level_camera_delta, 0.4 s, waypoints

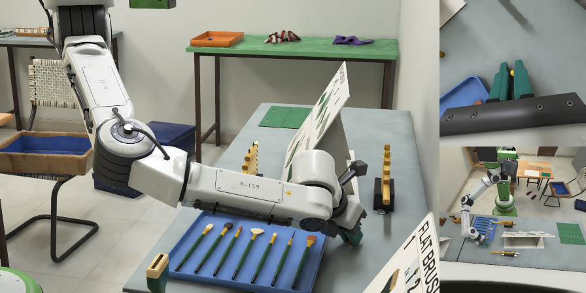R 262 553 1081, 45 76 46, 72 0 -70, 11. Base. Camera 1373, 0 32 95, 100 1 0

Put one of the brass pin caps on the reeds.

R496483506500499500489 B500500500
